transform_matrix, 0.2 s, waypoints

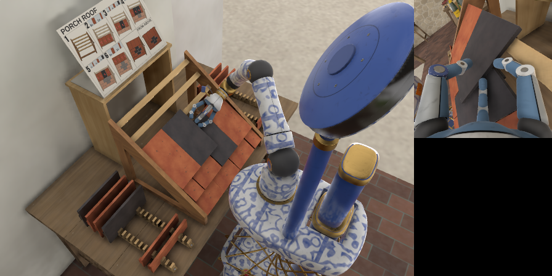R 516 -129 964, 26 88 -39, 47 -47 -75, 44, tips 0 -30 147, 27 15 147, -25 15 146. Base. Camera -111 764 2173, 34 -53 -78, -85 -53 -1
matrix: 0.844 0.468 0.262 0.516 -0.016 -0.466 0.885 -0.129 0.536 -0.751 -0.386 0.964; gripper: 0.044; thumb: 0.000 -0.030 0.147; index: 0.027 0.015 0.147; middle: -0.025 0.015 0.146
base: 0.000 0.000 0.000

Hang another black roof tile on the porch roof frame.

matrix: 0.844 0.470 0.259 0.508 -0.014 -0.463 0.886 -0.132 0.536 -0.752 -0.384 0.977; gripper: 0.031; thumb: 0.000 -0.023 0.145; index: 0.018 0.009 0.144; middle: -0.017 0.010 0.143
